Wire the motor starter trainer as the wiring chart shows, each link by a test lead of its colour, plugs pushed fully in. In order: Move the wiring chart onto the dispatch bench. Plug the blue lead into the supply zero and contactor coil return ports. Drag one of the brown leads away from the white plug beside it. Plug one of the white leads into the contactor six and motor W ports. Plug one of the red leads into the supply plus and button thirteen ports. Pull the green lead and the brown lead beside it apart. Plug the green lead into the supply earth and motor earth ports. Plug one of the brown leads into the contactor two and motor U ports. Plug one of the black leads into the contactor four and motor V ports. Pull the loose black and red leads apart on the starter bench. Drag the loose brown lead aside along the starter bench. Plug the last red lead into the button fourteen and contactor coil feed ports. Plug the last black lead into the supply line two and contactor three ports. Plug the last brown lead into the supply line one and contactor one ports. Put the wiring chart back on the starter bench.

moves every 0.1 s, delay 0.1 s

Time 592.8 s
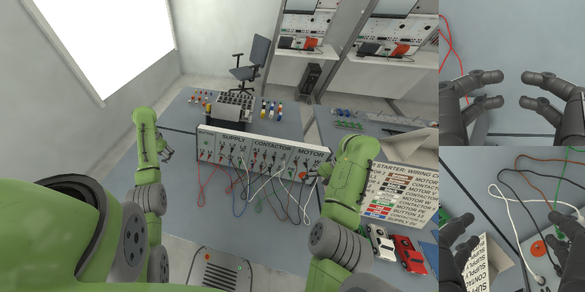C551 R608656312496599490438506578096t519443647i518555647m482555647r482445647e568609256 L423655352499600495403501525019t518518630i518482631m482483630r482518630e443613284 E514550

R554499460501517497500t500507500i500496500m500496500r500504500 L445498472504500500500
R553499460501517497500t500508500i500496500m500496500r500504500 L450498471504500500500
R553498460501518497500t500508500i500497500m500497500r500503500e524498493 L468499480
R553498461501518498500t500501500i500492500m500492500r500507500e526496493 L488499492
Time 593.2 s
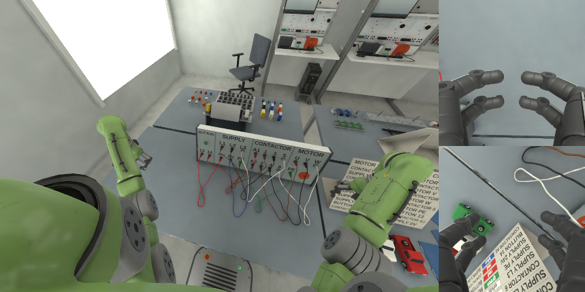C551 R630655296497600493459506591079t519451647i518546647m482546647r482454647e576610251 L400654341501600500403501525019t518518630i518482631m482483630r482518630e437616278 E514550

R554499462501517498500i500498500m500499500r500501500e528496493
R555499462502517497500t500502500m500500499r500500499e531497492
R554498462502518497500t500504499i500495499m500495499r500506499
R553498461502518498500t500510499i500485498m500485498r500516498
